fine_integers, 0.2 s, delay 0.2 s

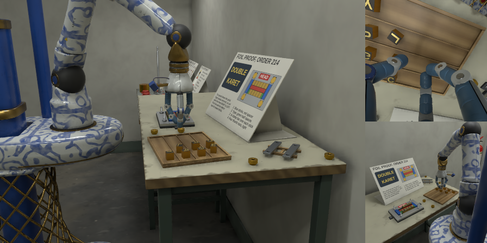R 417 -192 90, -1 1 -100, 7 100 1, 20, tips 0 -38 147, 7 4 147, -8 4 147. Base. Camera 291 -1189 359, 13 96 -26, 99 -14 -2
41668,-19228,9045,-1017,-31246,-161,2049,0,-3789,14678,721,429,14682,-752,388,14688,0,0,0

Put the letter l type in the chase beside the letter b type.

41251,-24362,6390,-3812,-31101,-9,1957,0,-3834,14667,610,449,14580,-704,379,14665,-9,15,0
